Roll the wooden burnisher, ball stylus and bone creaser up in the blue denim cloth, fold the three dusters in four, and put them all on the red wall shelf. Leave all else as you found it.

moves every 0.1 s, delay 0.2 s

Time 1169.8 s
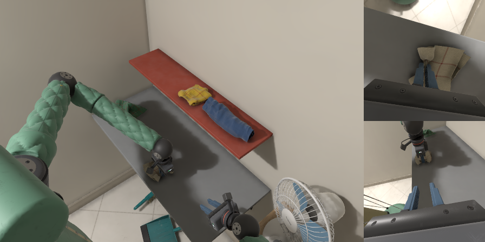C546 R519753383447553566578500563028e582711226 L472790441494599508437490577006e368688482

L497501501
L498502500501500500490
L499502500500500500500
hold
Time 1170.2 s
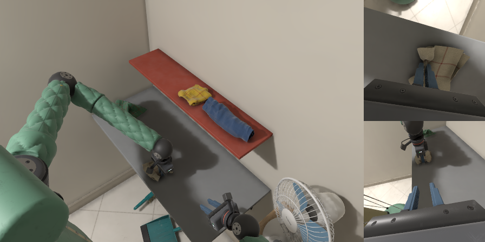C546 R519753383447553566578500563028e582711226 L472790442493599509437489577004e368688482

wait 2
L499500500
L499499500
L498495500
L498489500500501500500
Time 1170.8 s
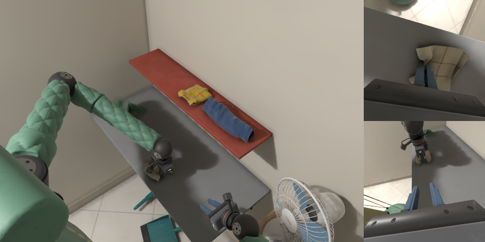C546 R519753383447553566578500563028e582711226 L472790442493599509437489577004e368688482

L498484501
L498480502500502499500
L497477504499503499500
L496475505499504500500
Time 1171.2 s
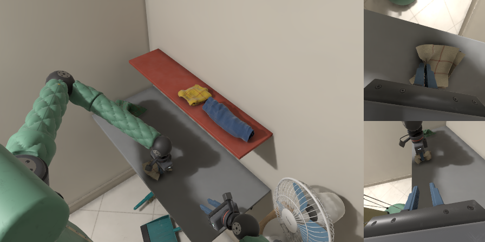C546 R519753383447553566578500563028e582711226 L471786443493599509438489578004e366686482

L495474507499505500500
L495473508499505499500
L495473509499507499500
L494474509500509499500e488488499
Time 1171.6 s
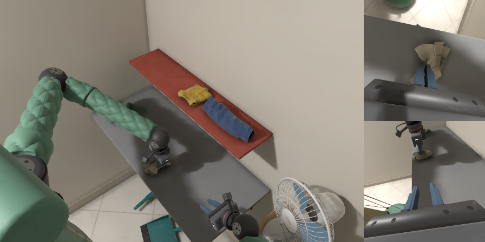C546 R519753383447553566578500563028e582711226 L469776445494600507443491582004e360682481

L494474510500510498500e488487498
L494475510500510498500
L495476510500510498500
L495479508500510498500
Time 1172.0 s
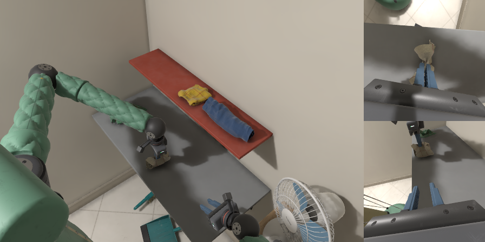C546 R519753383447553566578500563028e582711226 L467765450498600507453492588004e353677480

L497485506500507499500
L498491503500504500500
hold
hold
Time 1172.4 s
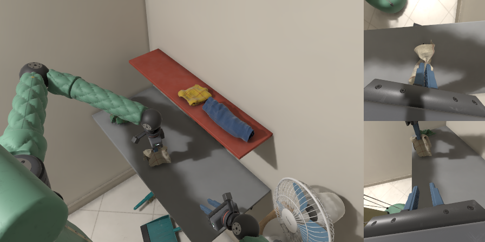C546 R519753383447553566578500563028e582711226 L465758453501600507464493593004e346674478

hold
hold
hold
hold
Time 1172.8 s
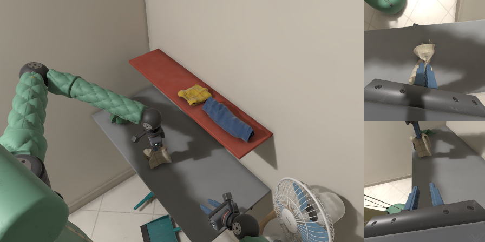C546 R519753383447553566578500563028e582711226 L465758454500600507465493593004e346674478

hold
hold
hold
hold
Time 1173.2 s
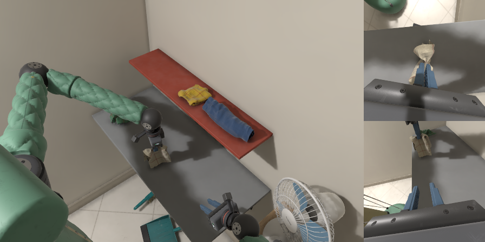C546 R519753383447553566578500563028e582711226 L465758454500600507464493593004e346674478

hold
hold
hold
hold
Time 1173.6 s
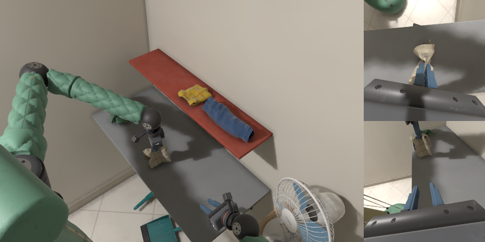C546 R519753383447553566578500563028e582711226 L465758454500600507464493593004e346674478

L499494500501502499500
L497489502501504499500
L495479506502507498500
L493470510503511498500
L492462513503514497500
L491459514503515497500
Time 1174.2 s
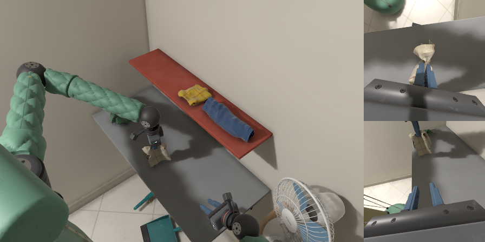C546 R519753383447553566578500563028e582711226 L464754455502600509470492595004e342672477

L490457514504515497500
L490458515504516497500
L491456515504516496500
L491457515504516496500
